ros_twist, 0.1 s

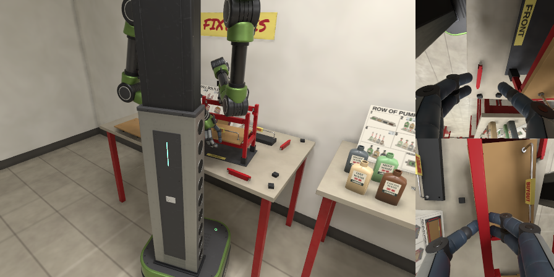R 413 -93 1022, -8 -7 -99, -98 18 7, 10, tips 0 -14 145, 12 12 146, -12 12 145. L 130 -128 899, -5 -42 -91, 96 -27 7, 40, tips 0 29 146, 12 -27 146, -12 -28 147. Base. Camera -970 -418 1477, 86 27 -44, 30 -95 1

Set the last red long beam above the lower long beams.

right_twist: {linear: {x: 0.004, y: -0.009, z: -0.022}, angular: {x: 0.00, y: 0.00, z: 0.00}}
right_gripper: {position: 0.000}
right_thumb: {thumb_x: 0.000, thumb_y: 0.000, thumb_z: 0.000}
right_index: {index_x: 0.000, index_y: 0.000, index_z: 0.000}
right_middle: {middle_x: 0.000, middle_y: 0.000, middle_z: 0.000}
left_twist: {linear: {x: 0.000, y: 0.000, z: 0.000}, angular: {x: 0.00, y: 0.00, z: 0.00}}
left_gripper: {position: 0.040}
left_thumb: {thumb_x: 0.000, thumb_y: 0.000, thumb_z: 0.000}
left_index: {index_x: 0.000, index_y: 0.000, index_z: 0.000}
left_middle: {middle_x: 0.000, middle_y: 0.000, middle_z: 0.000}
cmd_vel: {linear: {x: 0.000, y: 0.000}, angular: {z: 0.00}}
